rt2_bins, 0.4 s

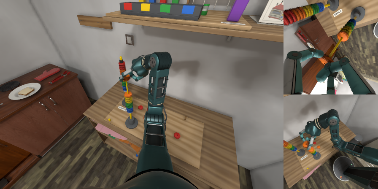R 512 286 482, -7 63 -78, -89 -39 -24, 48, tips 0 -30 141, -19 -11 99, -39 23 153. Base. Head 23 45. Camera 105 32 831, 65 28 -70, 40 -92 0

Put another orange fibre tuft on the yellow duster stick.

0 128 128 123 128 128 128 198 128 128 128 128 128 128 128 128 128 128 128 128 128 128
